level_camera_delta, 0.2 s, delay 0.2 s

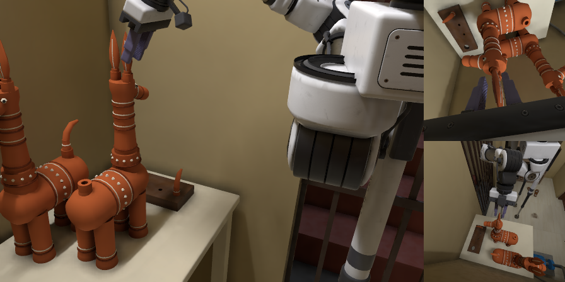R -159 163 770, -40 90 19, -42 0 -91, 27. Base. Camera 630, 2 42 91, 100 -5 0

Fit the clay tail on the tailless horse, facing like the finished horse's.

R556484496492512498509 B500500500
